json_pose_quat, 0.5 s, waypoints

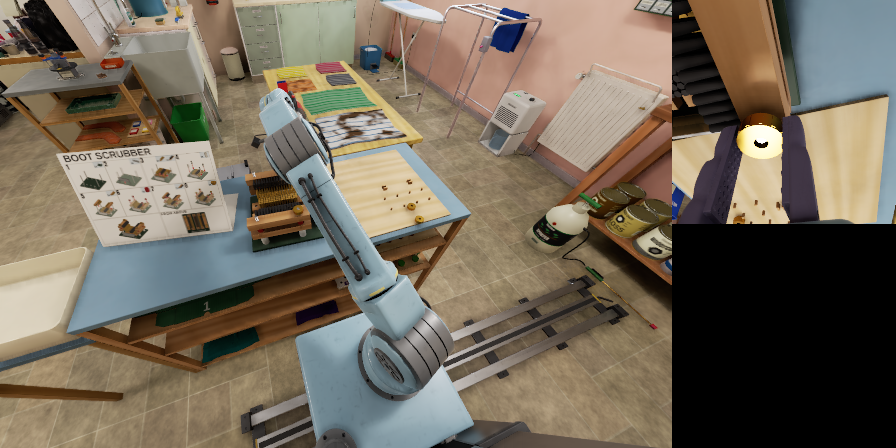R 715 100 150, 0 1 -100, 100 -4 0, 29. Base. Head -19 52. Camera 12 160 666, 59 -20 -78, -32 -95 0
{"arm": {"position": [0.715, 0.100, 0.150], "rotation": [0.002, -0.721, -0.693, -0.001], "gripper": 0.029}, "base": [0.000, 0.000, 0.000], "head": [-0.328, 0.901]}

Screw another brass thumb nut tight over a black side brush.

{"arm": {"position": [0.707, 0.088, 0.149], "rotation": [0.002, -0.977, -0.212, -0.003], "gripper": 0.001}}
